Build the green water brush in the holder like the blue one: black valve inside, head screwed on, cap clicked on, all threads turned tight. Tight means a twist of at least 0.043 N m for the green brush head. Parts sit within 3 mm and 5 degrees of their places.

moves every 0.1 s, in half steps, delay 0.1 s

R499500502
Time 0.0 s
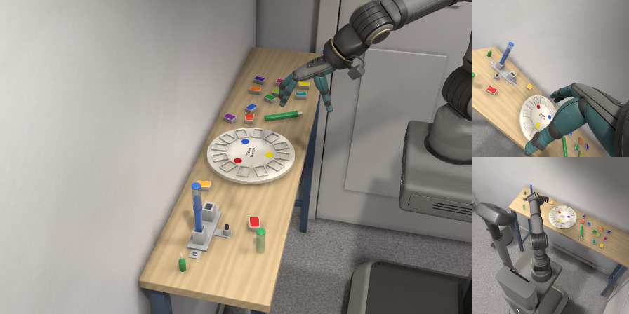C538 R534649487500600500404500529080t513490603i518589604m503590605e632593514

Rm500499500
Ri498500500m500484499
Ri496500500m500463488
Ri496500500m501453468
Ri497500500m502465463
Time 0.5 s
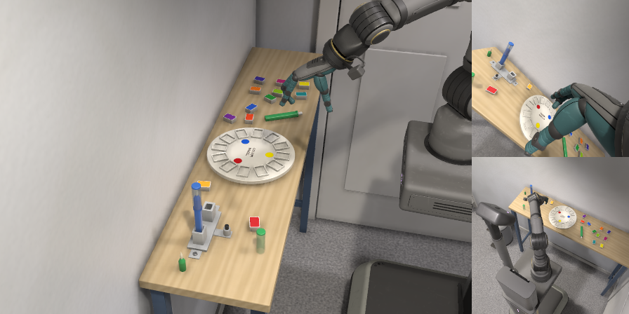C538 R534649487500600500404500529072t513490603i515589604m503561599e632593514

Rm501485474
hold
Rm500499495
Rm500500496
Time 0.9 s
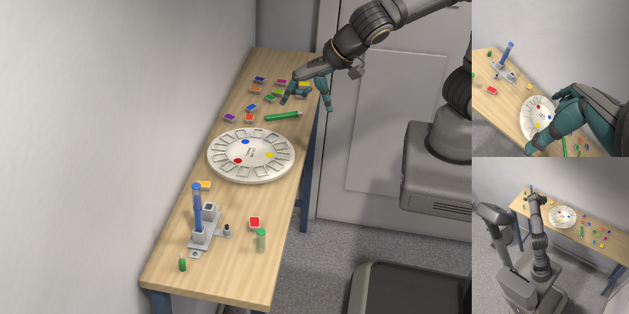C538 R534649487500600500404500529060t513490603i513589604m505537566e632593514

B500504499
B500513497
B499526494
R499500496 B499539490
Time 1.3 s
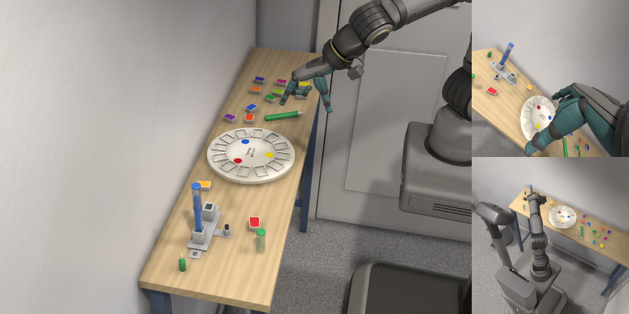C538 R533649486500600500404500530060t513489603i513589604m505537563e631593512

B499551487
B499560485
B499566484
B499569483
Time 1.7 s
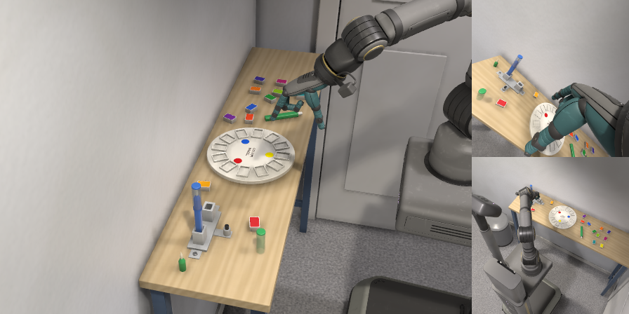C538 R527649470500600500406500533060t513489603i513589604m505537563e626593495

B500569483
B499567483
B499561485
B499552487
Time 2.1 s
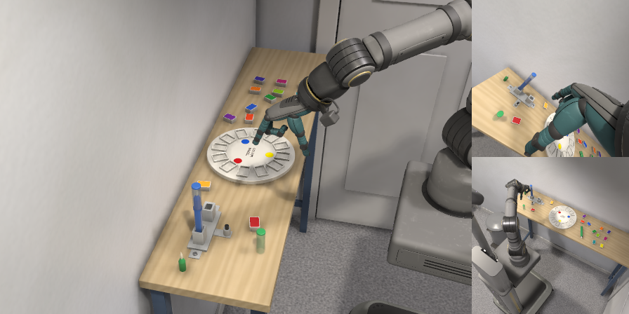C538 R517649449500600500407500537060t513489603i513589604m505537563e618593470

B500541490
B500528493
B499515496
hold
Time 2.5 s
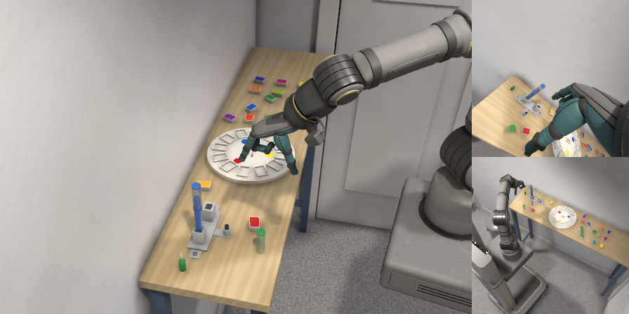C538 R511649438500600500408500540060t513489603i513589604m505537563e612593454

hold
hold
hold
hold
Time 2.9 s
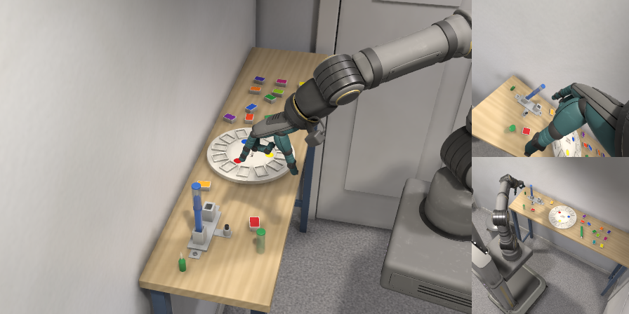C538 R511649438500600500408500540060t513489603i513589604m505537563e611593453

hold
R500500511497510497500t500501500i500499500
R501504522492522492500t500506501i500494501
R500508541486534488500t500512501i500489501
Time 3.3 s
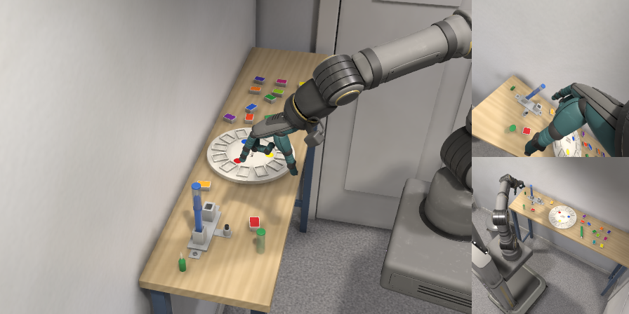C538 R512649438501600499409501542059t513490603i513588604m505537563e611593452

R502512560485540485500t500515501i500485501
R507518586485544485500t500513500i500487500
R510524609487546486500t500512500i500488500
R514532629488544488500t500512500i500489500
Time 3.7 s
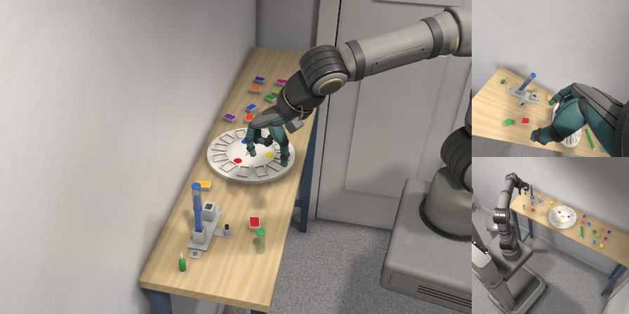C538 R513652450508599489424514563032t513508605i513569605m505537563e608593453

R515536642491540489500t500511499i500490499m500500499
R518538644492536491500t500499500i500499500
R518540644495532493500t500502500i500499500
R520542644496530495500t501509498i501490498
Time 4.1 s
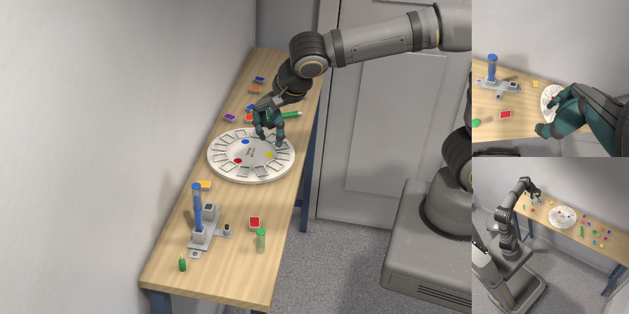C538 R515657470511598482439521576022t513515604i513563605m505537562e606594454

R520542644498528496500t502525494i503476493m500500497
R520544644499526498500t500501500i499500500m500500501
R521544641500524500500t499492502i498510503
R521546641501522502500m500500502
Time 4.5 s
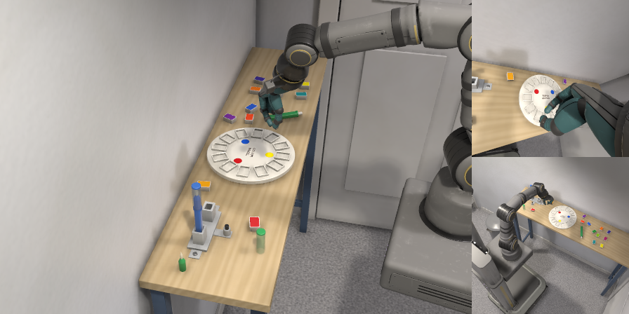C538 R518664494509597479452523584005t514526603i514552603m505537561e602594457

R523546640502520504500i499506501
R523548640502518506500
R525550639502518506500
R526552637503518507500
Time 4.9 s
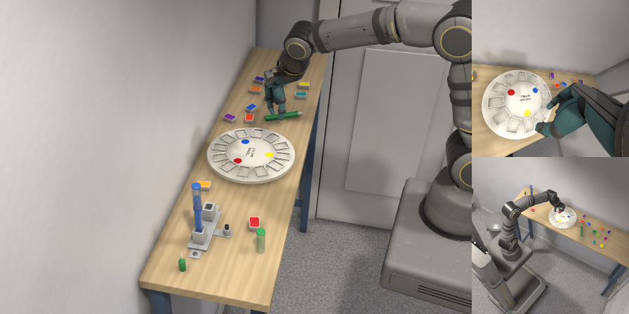C538 R522672517505597478461522590019t513517605i513561606m505537563e595596461

R526552637504518509500
R528554636506516513500
R528554636506516515500
R527556634507516517500
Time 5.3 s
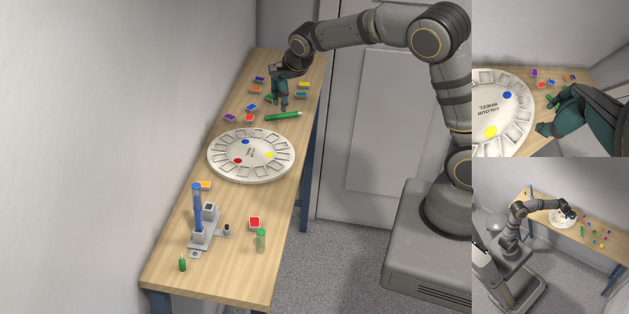C538 R526681539498598480469519593019t513517605i513562605m505537563e587601470

R526558632507516521500
R527560628509516527500
R527560619509516531500
R523550595508514534500
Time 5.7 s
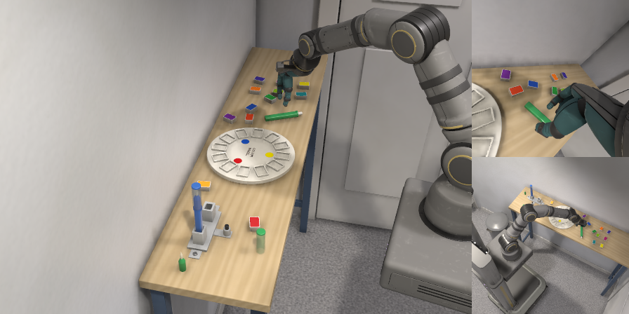C538 R530691561484597484476512596019t513517605i513562605m505537563e584608482

R518538566508512534500
R509522537506508524500
R504510515504504514500
hold
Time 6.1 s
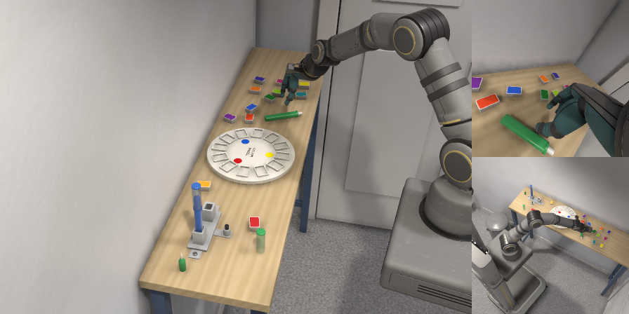C538 R532697573468594489481505598019t513517605i513562605m505537563e588613493

hold
hold
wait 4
R504504489t500501500i500498500
R508512477t500503500i500497500
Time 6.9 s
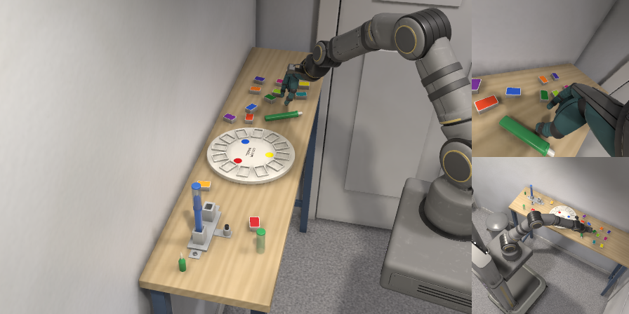C538 R532697573467594490481504598019t513517605i513562605m505537563e589613494

R513526464t500505499i500496499m500500499
R515538459t500502500i500498500m501500500
R513542468t500503499i500496499
R506538482t500501500i500499500
